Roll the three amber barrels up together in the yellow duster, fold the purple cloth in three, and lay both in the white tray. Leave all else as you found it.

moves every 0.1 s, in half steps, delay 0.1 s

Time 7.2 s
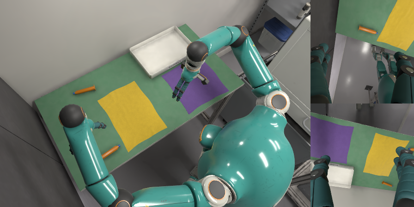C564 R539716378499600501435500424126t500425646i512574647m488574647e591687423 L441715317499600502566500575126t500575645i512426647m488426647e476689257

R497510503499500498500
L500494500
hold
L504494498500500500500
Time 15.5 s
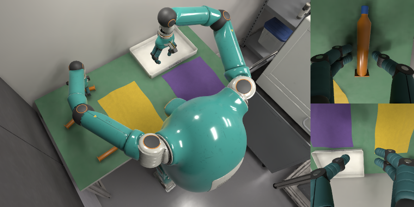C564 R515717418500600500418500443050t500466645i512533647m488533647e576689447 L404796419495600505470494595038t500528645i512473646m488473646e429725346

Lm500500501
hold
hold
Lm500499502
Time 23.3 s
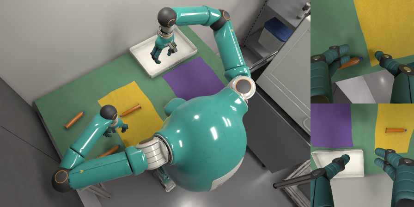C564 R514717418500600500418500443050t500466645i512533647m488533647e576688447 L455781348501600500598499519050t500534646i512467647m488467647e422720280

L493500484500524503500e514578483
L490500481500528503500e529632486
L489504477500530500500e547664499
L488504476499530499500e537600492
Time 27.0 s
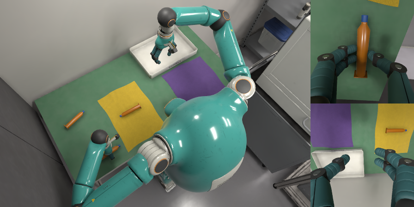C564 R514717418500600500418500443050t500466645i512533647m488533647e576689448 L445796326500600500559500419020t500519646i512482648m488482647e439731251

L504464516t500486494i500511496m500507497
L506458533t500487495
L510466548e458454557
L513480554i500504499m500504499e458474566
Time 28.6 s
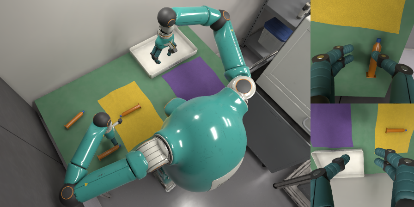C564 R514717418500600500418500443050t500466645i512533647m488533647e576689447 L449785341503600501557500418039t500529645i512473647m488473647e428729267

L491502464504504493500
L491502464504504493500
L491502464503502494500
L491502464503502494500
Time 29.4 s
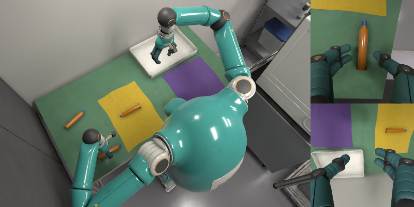C564 R514717418500600500418500443050t500466645i512533647m488533647e576689447 L445786327511599508554500416044t500531645i512470647m488470647e442730248

hold
hold
L500502500i500501500m500501500
L500512500t500498500i500502500m500502500
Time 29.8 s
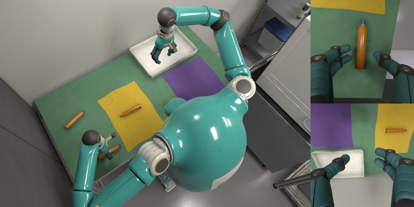C564 R514717418500600500418500443050t500466645i512533647m488533647e576689447 L445786326511599508554500416044t500531645i512470647m488470647e442731247

L501524501t500495499i500505499m500505499
L500538503t500499500i500501500m500502500
L500546503501502499500t500495499i500504499m500504499
L500542500t500500501i500500501m500499500
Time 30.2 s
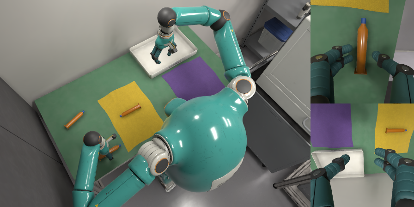C564 R514717418500600500418500443050t500466645i512533647m488533647e576689447 L445792327511599507553500415038t500528645i512473646m488474646e442732247

L501532499500500500500
L500520500
L500512500
hold
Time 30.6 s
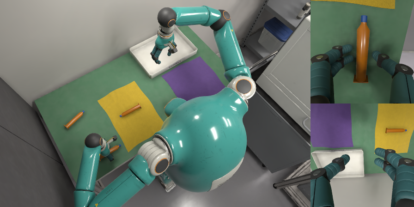C564 R515717418500600500418500443050t500466645i512533647m488533647e576688447 L445797327511599508553501415037t500528646i512473647m488475645e442734247

Lm500498502
Li500500499m500497502
hold
Lt500496500i500505500m500501502
L501506499t500495500m500502501
L501502499i500505500m500503501
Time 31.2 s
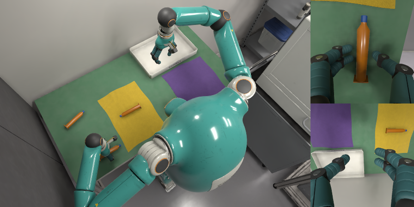C564 R515717418500600500418500443050t500466645i512533647m488533647e576689447 L445797327511599508553501415037t500528646i512474646m488475645e442734247

L501500499t500494500i500506500m500503501
L501496499t500495500i500506500m500503501
Lt500495500i500505500m500504500
Lt500495500i500506500m500505500
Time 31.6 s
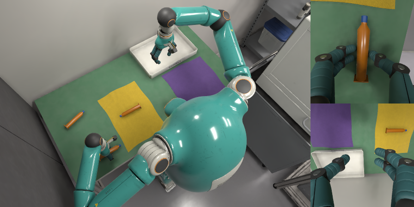C564 R514717418500600500418500443050t500466645i512533647m488533647e576689447 L445797327511599508553501415025t500521646i512481647m488477647e442734247

Lt500499500i500501500m500505500
L500498500m500505500
L500492500m500505500
L501482501t500495499i500504499m500501500
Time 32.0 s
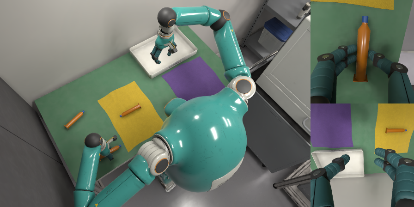C564 R514717418500600500418500443050t500466645i512533647m488533647e576688447 L446796327512599508553500415021t500520646i512482647m488482647e442734247

L503468511499500501500t500491497i500507498m500503499
L507460527497500503500t500487495i500510497m500506497e468468530
L510466543497500503500m500508496e454448553
L515476553496500504500t500488496i500510497m500509497
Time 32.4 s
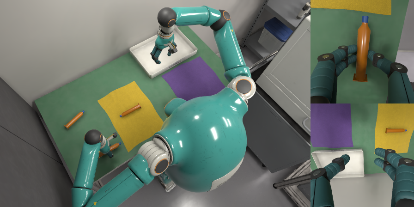C564 R514717418500600500418500443050t500466645i512533647m488533647e576688447 L446790329511599507553500415018t500518646i512483647m488482647e439730250

L514484555496498507500e452488571
L513484562497498506500e460546577
L516490568500500503500e467572584
L517492572500500503500
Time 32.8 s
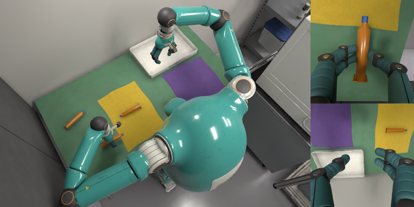C564 R514717418500600500418500443050t500466645i512533647m488533647e576689447 L449786341506600504554500416018t500518646i512483647m488482647e429728266

L521494582
L524496597501498499500
L525500604504498496500e486534616
L525502604506500494500e489510607
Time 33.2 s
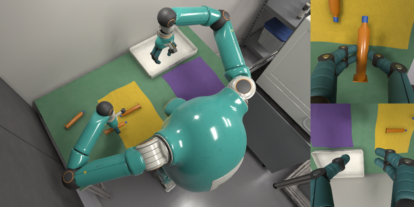C564 R514717418500600500418500443050t500466645i512533647m488533647e576689447 L454785359506600503554500416018t500518646i512483647m488482647e424742288

L525506604506500494500e499514603
L523512602503498494500
L522518595504498496500
L521522585504500496500
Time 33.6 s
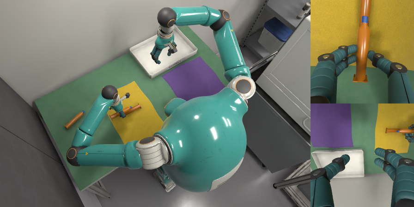C564 R514717418500600500418500443050t500466645i512533647m488533647e576689447 L459786381509599506555500416018t500518646i512483647m488482647e423746311

L514530558504500496500
L508538528
L504534510
L500524503
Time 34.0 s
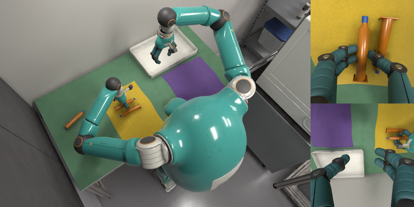C564 R514717418500600500418500443050t500466645i512533647m488533647e576689447 L463792395512599507555499416018t500518646i512483647m488482647e427751322

L500514500
hold
hold
hold
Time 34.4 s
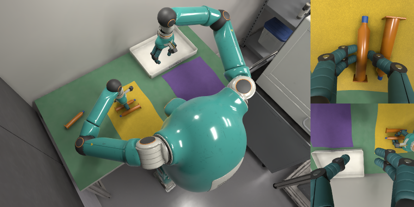C564 R514717418500600500418500443050t500466645i512533647m488533647e576689447 L463796395512599508555500416018t500518646i512483647m488482647e428752322

Lt500493497i500506498m500505498
Lt500499500i500501500m500501500
Lt500501500i500499500m500499500
Lt500502500i500497500m500497500
Lt500503500i500496500m500496500
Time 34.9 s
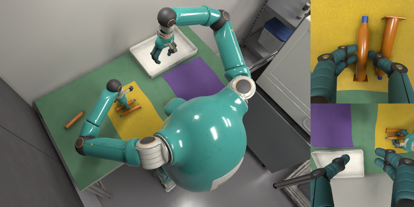C564 R514717418500600500418500443050t500466645i512533647m488533647e576689447 L463796395512599508555500416021t500520646i512482647m488481647e428752322

Lt500505500i500494500m500495500
Li500496500m500497500
Lt500502499i500498499
hold
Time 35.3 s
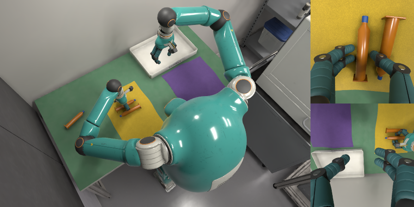C564 R514717418500600500418500443050t500466645i512533647m488533647e576689447 L463796395512599508555500416030t500524646i512477647m488477647e428752322

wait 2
L500500500497500500500
L500500503490500498500
L500500506476502495500e505482545
L498500507461504491500e506458569
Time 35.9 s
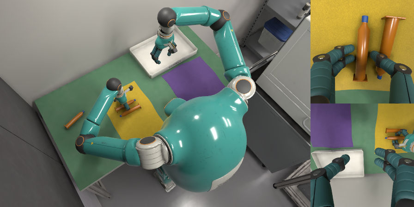C564 R514717418500600500418500443050t500466645i512533647m488533647e576689447 L463796395513599503555495417030t500524645i512477647m488477647e428752323

L496498510449504488500e508442586
L496498510447502482500e518442591
L496498507447502476500e527456585
L497498503455502474500e530470571
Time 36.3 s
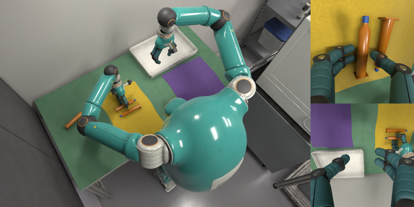C564 R514717418500600500418500443050t500466645i512533647m488533647e576689447 L462795396523591467550460424030t500524645i512477646m488477646e430741340

L504498496469500480500e522482546
L509498486482500487500e508484520
L513500479e493482498
L515500478e486480488
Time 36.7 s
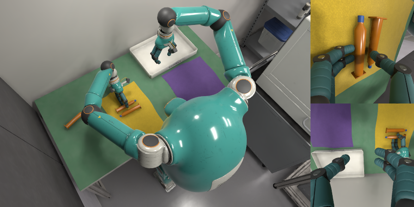C564 R514717418500600500418500443050t500466645i512533647m488533647e576688447 L463794394534579449543439434030t500524645i512477646m488477647e434736351

L513496479501500501500e485480484
L509488486507500504500e483478480
L503472494517500512500e476468473
L500460500524500516500e475460468
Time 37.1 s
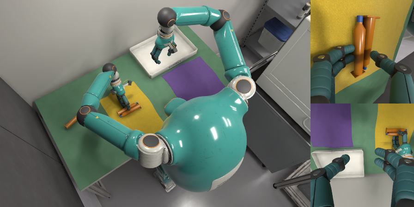C564 R514717418500600500418500443050t500466645i512533647m488533647e576689447 L465792391532582452545442432030t500524645i512477646m488477647e431732348

L500462500522498515500
L499472501517498512500
hold
hold
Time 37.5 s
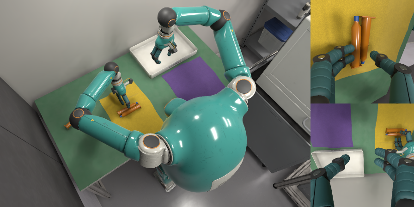C564 R514717418500600500418500443050t500466645i512533647m488533647e576688447 L465785391523591465550458425030t500524645i512477646m488477647e427724342

L501500501
hold
hold
L483498494508500506500t500503500i500497500m500497500
